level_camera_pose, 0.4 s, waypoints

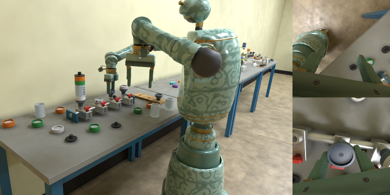R -209 424 1436, 0 100 0, 26 0 97, 55. L -14 225 884, 0 100 0, -99 0 12, 74. Base. Camera 542, 2 30 95, 100 -5 0
R448606609500600500526500597055 L496556471500600500401500512074 B500500500

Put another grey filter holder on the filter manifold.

R448607609500600500526500597049
